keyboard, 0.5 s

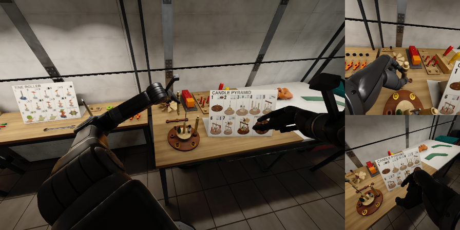R 290 269 279, -46 77 45, 70 0 71, 21, tips 15 21 124, 15 72 126, 6 44 75, -10 40 66, -21 39 59. L 29 365 566, 63 74 25, 37 1 -93, 3, tips 17 -36 124, 16 -62 125, 6 -45 63, -10 -43 56, -22 -41 51. Base. Head 44 39. Camera 603, -1 64 77, 100 1 0

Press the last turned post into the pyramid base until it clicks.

R> a1 s1 L> a30 f42 s65 e19 x3
